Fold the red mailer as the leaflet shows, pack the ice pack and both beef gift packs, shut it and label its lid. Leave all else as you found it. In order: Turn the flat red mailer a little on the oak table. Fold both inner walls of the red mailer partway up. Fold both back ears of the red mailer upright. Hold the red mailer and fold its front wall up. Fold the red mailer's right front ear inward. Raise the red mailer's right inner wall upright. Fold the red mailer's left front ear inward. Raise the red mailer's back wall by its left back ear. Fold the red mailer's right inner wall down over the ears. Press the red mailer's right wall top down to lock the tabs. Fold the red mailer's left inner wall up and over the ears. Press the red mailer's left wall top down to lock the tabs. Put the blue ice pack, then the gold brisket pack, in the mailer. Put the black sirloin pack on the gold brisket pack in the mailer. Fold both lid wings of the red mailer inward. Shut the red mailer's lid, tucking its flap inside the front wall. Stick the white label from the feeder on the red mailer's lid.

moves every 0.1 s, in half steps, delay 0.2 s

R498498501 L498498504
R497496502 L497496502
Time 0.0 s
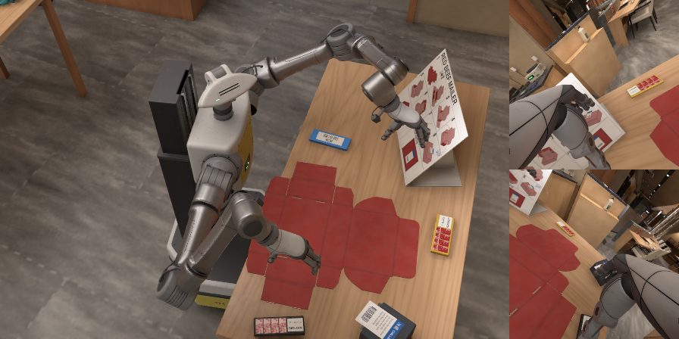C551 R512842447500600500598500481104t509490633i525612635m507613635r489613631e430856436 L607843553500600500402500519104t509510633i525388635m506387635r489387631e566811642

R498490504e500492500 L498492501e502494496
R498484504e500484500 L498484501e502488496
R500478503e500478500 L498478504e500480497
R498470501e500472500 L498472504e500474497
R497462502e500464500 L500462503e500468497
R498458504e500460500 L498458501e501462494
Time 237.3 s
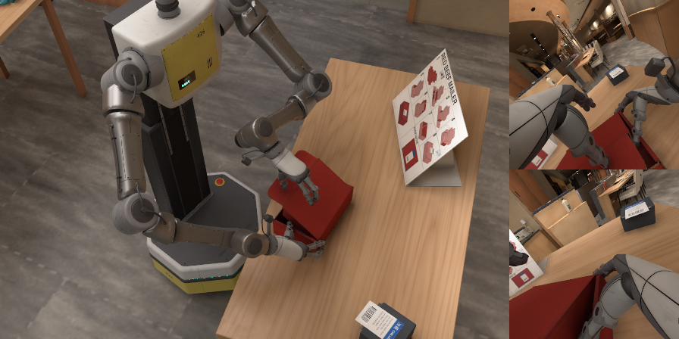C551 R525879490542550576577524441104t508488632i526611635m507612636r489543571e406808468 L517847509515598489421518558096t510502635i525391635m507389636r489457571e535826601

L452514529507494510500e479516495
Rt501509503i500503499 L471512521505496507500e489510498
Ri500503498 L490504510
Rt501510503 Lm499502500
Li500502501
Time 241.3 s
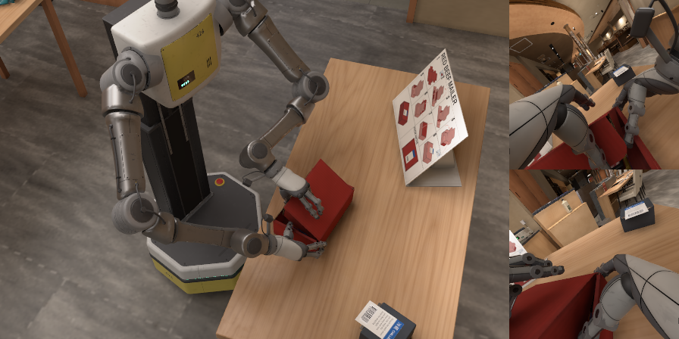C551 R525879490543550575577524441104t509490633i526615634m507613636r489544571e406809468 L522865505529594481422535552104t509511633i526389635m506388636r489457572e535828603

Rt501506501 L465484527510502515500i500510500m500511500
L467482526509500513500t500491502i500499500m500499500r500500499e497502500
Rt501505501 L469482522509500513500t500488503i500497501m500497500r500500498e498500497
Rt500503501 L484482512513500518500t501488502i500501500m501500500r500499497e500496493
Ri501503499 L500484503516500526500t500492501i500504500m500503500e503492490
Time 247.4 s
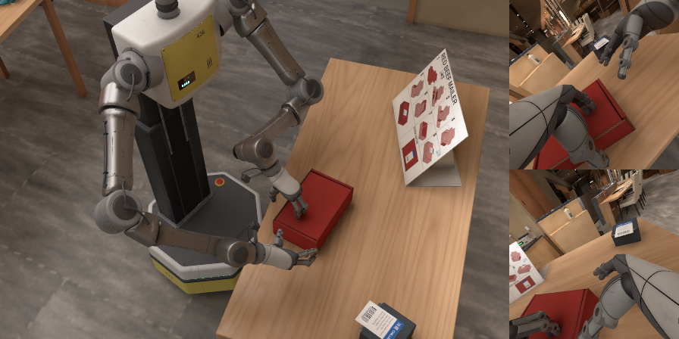C551 R517867477544550575578520441104t509490633i526613635m507613636r489543571e398797463 L510874514498600501417498555082t510500634i526399636m506403635r489457572e530834606

L500512503i500499500m500497501
Lm500496501
Lm501495502
R501498502 Li500499500m501495502
Lm501494502
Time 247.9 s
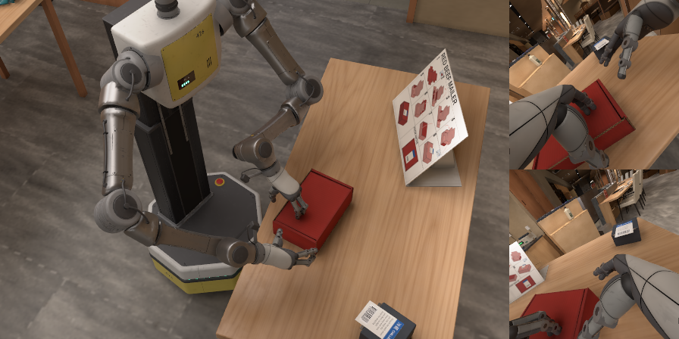C551 R517868477544550575579520441104t509490633i526613635m507613636r489544571e398797463 L510874514499600500417499556083t510500634i525399636m506402635r489457572e530835606

R503500500 Li500499500m501493502
Lm501492502
Lm501491502
R501498502 Lm501490502
hold
R499496496496502501500t500503501i500496501m500498500 L502510503t500502500i500499500m502487501
R494492477482508498500t501506501i500493501m500494500 L502502503t499504500i500496500m502484501
R490486463469512498500t501509500i500491500m500491499 L502490503m502482500
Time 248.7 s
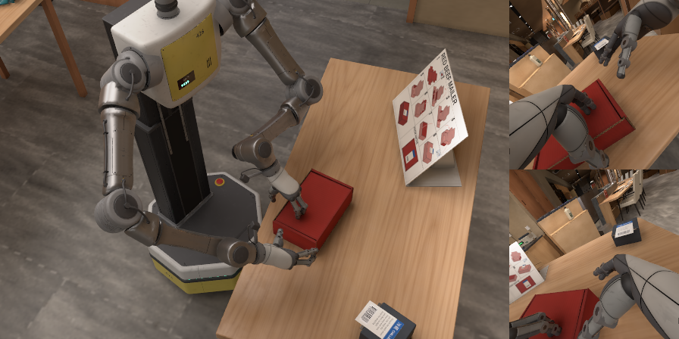C551 R517867477544550575579520441104t509490633i526613635m507613636r489544571e399797463 L510874514500600501417500555084t510500634i525398636m506401635r489457572e530835606

R486484456466512497500t502510500i500491500m500490500 L500470507m501484500
R487482458465512496500t502509500i500490500m500490500 L498450511501502504500t500497500i500503500m499499499
R486482460463514497500t501509500i500490500m500490500 L499440513501510504500t501495500i500504500m499507500e523478498
R487482458463514497500t502510500i500490500m500489500 L505446511501518504500i500504500m499508500e533472501
R487484458465514496500t502510500i500490500m500489500 L511462502502526506500t501496500i500504500e535470507
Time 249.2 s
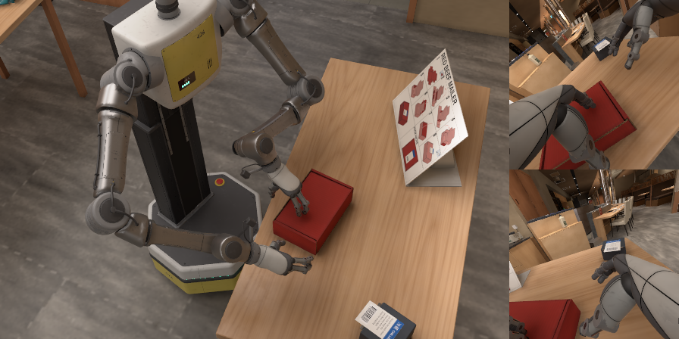C551 R515865466551566556573502432080t511503634i525599636m507600635r489544571e389801464 L510869515497600502417497556098t510503634i526395636m508384636r489457572e531834606

R490488458465514496500t502510500i500490500m500489500 L515478494503532508500t501495500i500504500m499504500
R490488458465514496500t502510500i500489500m500489500 L517486490503536508500t501495500i500504500m500504500
R490488458465514496500t502509500i500489500m500490500e488540521 L517488490503538508500t501495500i500504500m500504500
R488488459465514496500t501509500i500494500m500495500 L517488490501536509500t501495500i500504500m500505500
R489488461465514496500t500502500i500495500m500495500 L515490494500530507500t501495500i500504500m500505500
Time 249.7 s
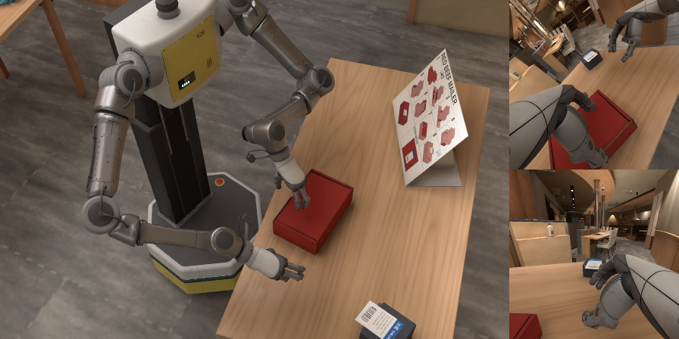C551 R512862452558578524563475426047t513518634i525582636m507582635r489544571e381811470 L513860514493600505434491575081t511495634i525402636m507394636r489457572e540826609

R490488458465514496500t500503500 L509492499501518504500t501496500i500504500m500505500
R490488458465512496500t500501500m500499500 L501496502t501496500i500504500m500505500
R490488458463512497500t501509499i500495499m500496499r500500499 Lt501496500i500504500m500505500
R491490460463514497500t500501500i500500499m500499500r500500501 Lt501496500i500505500m500505500
R491490460465514496500t500500501r500500501e518550539 Lt501496500i500504500m500505500
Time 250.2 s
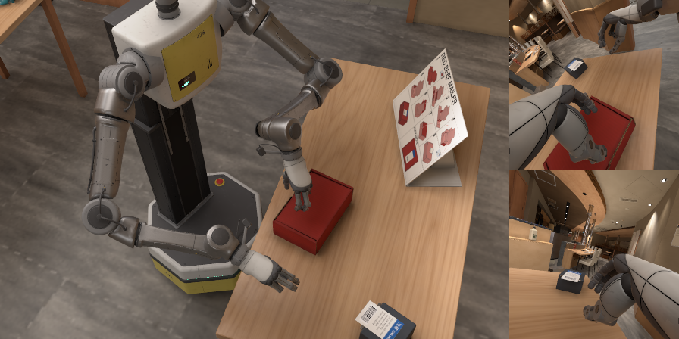C551 R509858438562578490553450432032t514526634i525573636m507574635r489544571e379821476 L515858512489599509453487587067t512488634i525408636m507401636r489457572e545821610

R491488460465514496500t500498500i500503500e521548539 Lt501497500i500505500m500505500
R490488458465514496500e526548540 Lt500497501i500505500m500505500
R490492458465514496500e527542535 Lt500497501i500505500m500505500
R491492457463514497500 Lt501497500i500505500m500505500
R493492463468512496500 Lt501496500i500506500m500505500
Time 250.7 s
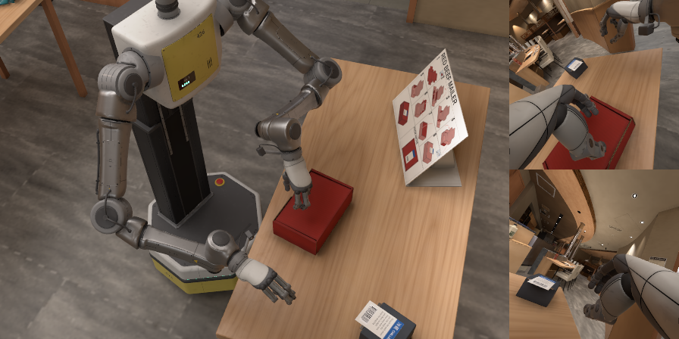C551 R506855425560567457543427446029t515528634i525573635m507573635r489544572e382834486 L515858512489599509453487587054t513483634i525416636m507410636r489457572e545821611

R497492482482506498500 Lt501496500i500506500m500505500
Lt501496500i500506500m500505500
L500498503t501496500i500506500m500505500
Lt501496500i500506500m500505500
R500498503 Lt501496500i500506500m500506500
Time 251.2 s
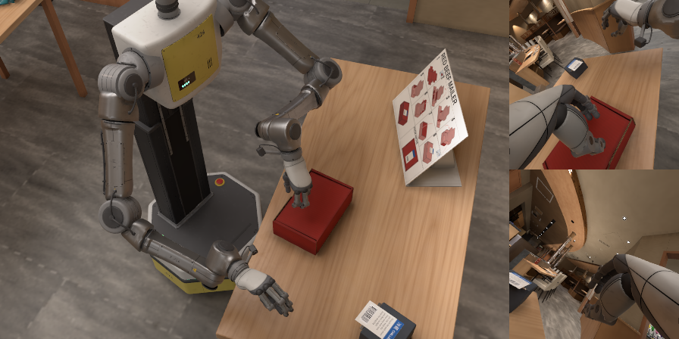C551 R504854416557555439537417460029t515528634i525573635m507573635r489544572e386837489 L515858512489599509453487587040t514477634i525425636m507418636r489457572e545821610

Lt501495500i500506500m500506500
Lt501495500i500506500m500506500
Lt501495500i500506500m500506500
Lt501496500i500506500m500506500
Lt501495500i500506500m500506500
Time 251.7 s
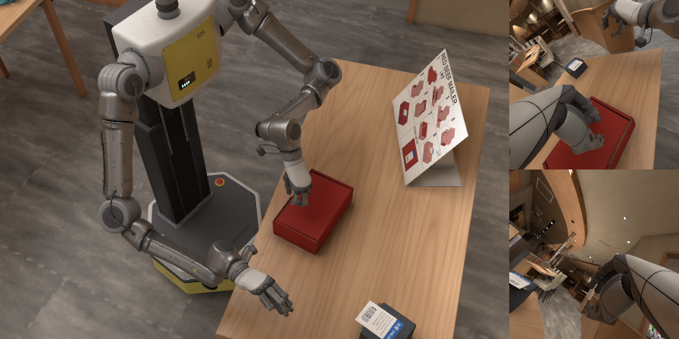C551 R504854416557555439538417460029t515528634i525573635m507573635r489544572e386837488 L515858512489599509453487587024t515470634i525434636m507427636r489457572e545821610

Lt501495500i500507500m500506500
Lt501495500m500506500
Lt501495500m500506500
Lt501495500i500502499m500506499
Lt501495500m500506499 B501501501
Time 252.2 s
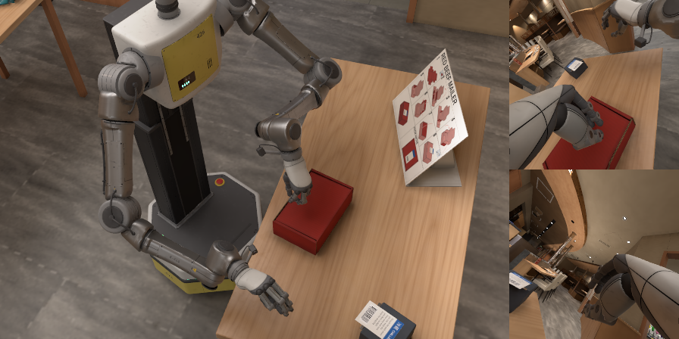C551 R504854416557555440538417460029t515528634i525573635m507573635r489544572e386837488 L515858512489599509453487587007t516463634i526444636m507436636r489457572e545821610

Lt501495500m500505500 B508508505
Lm500501500 B518520511
L508502504498500501500t501489496i498505498m500504498r500500498 B527531516
L515504507t502477490i497511495m499510494r500500497 B533537520
Lt502479491r500500497 B535539522
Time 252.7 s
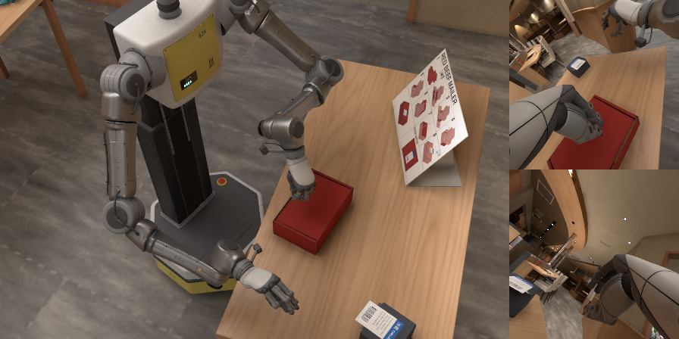C551 R511853418559555441538416460029t515528634i525573635m507573635r489544572e393837489 L521857514490599509451487586000t517456635i526445636m507444635r489457572e550821613

Lt501489496i498507497m500504498r500500497 B533535520
Lt500499499i499503499m500498501r500500497 B526528515
Lt500500499i499502500r500500497 B515517509
Lr500499497
Li499502499
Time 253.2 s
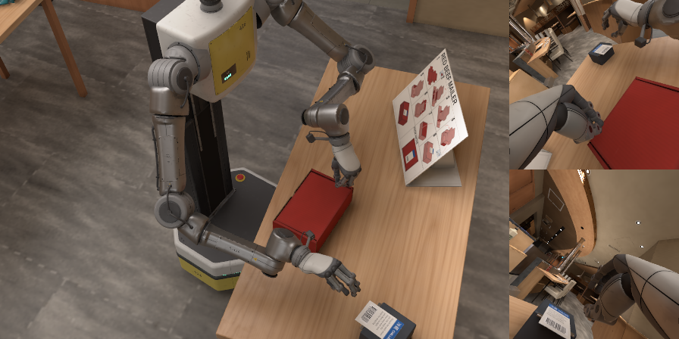C551 R553854429562555445541417463029t515528634i525573635m507573635r489544572e427837491 L555858526488599507445487583000t518454634i526445635m507447634r489457567e575822626

Lt500498500r500499499
L502500499r500499501
hold
Lr500500501
hold
